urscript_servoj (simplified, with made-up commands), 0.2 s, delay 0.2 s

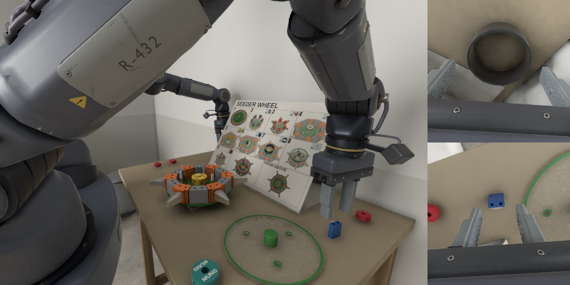R joints 20 48 23 75 -41 64 -66, 569 -289 65, 0 0 -100, -99 15 0, 44. L joints 14 64 15 39 -28 74 -59, 677 296 64, 6 -11 -99, 84 54 -1, 110. Torso joints 491. Base. Camera 175 -487 300, 47 85 -24, 87 -49 -2
right: servoj([0.3576, 0.8330, 0.3943, 1.3092, -0.7181, 1.1209, -1.1601])
right: rq_move(152)
left: servoj([0.2429, 1.1166, 0.2631, 0.6809, -0.4869, 1.2862, -1.0256])
left: rq_move(0)
set_torso([0.491])
set_base([0.000, 0.000, 0.0000])

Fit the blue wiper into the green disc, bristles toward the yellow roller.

right: servoj([0.3582, 0.8424, 0.3918, 1.2952, -0.7255, 1.1225, -1.1834])
left: servoj([0.2424, 1.1174, 0.2629, 0.6797, -0.4871, 1.2871, -1.0257])
set_base([0.000, 0.000, 0.0001])
